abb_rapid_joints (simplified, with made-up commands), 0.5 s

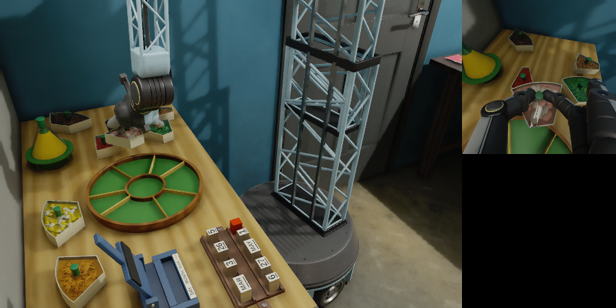R joints -8 79 3 95 102 -52 84, 643 -95 943, 1 -74 -67, -100 -1 -1, 10, tips 0 -18 175, 30 101 174, 0 16 177, -30 102 174. Torso joints 886. Camera 983 914 1525, -48 -68 -56, -82 58 0
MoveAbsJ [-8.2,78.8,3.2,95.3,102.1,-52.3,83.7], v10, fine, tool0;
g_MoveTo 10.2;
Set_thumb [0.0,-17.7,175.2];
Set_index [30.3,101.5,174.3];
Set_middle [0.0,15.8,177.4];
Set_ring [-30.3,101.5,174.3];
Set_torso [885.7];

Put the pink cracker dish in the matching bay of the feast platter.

MoveAbsJ [-6.6,85.3,11.4,76.6,121.6,-66.6,78.4], v200, fine, tool0;
g_MoveTo 0.0;
Set_thumb [0.0,2.6,166.5];
Set_index [30.3,106.8,170.7];
Set_middle [0.0,-16.1,161.6];
Set_ring [-30.3,106.8,170.7];
